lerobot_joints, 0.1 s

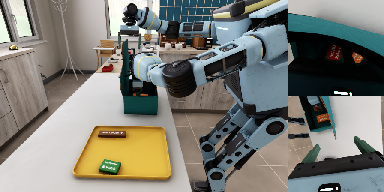R joints 103 23 -57 60 84 -103 -61, 621 -169 280, -2 31 -95, 99 11 1, 110. L joints 84 18 -76 81 65 -91 66, 523 77 45, 0 -1 -100, 12 -99 1, 44. Torso joints 457. Base. Camera 386 850 430, 12 -90 -42, -99 -14 1
{"right_j1.pos": 103.2, "right_j2.pos": 22.5, "right_j3.pos": -56.5, "right_j4.pos": 59.6, "right_j5.pos": 84.0, "right_j6.pos": -103.5, "right_j7.pos": -60.6, "right_grip.pos": 100, "left_j1.pos": 84.3, "left_j2.pos": 18.4, "left_j3.pos": -75.7, "left_j4.pos": 81.0, "left_j5.pos": 65.0, "left_j6.pos": -90.6, "left_j7.pos": 66.3, "left_grip.pos": 40, "t1.pos": 457.0, "forward.pos": 0.0, "left.pos": 0.0, "turn_left.pos": 0.0}

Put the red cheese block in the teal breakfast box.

{"right_j1.pos": 103.2, "right_j2.pos": 22.5, "right_j3.pos": -56.5, "right_j4.pos": 59.5, "right_j5.pos": 84.0, "right_j6.pos": -103.5, "right_j7.pos": -60.6, "right_grip.pos": 100, "left_j1.pos": 83.6, "left_j2.pos": 18.3, "left_j3.pos": -76.0, "left_j4.pos": 80.8, "left_j5.pos": 64.2, "left_j6.pos": -89.8, "left_j7.pos": 66.3, "left_grip.pos": 37, "t1.pos": 457.0, "forward.pos": 0.0, "left.pos": -0.1, "turn_left.pos": 0.0}
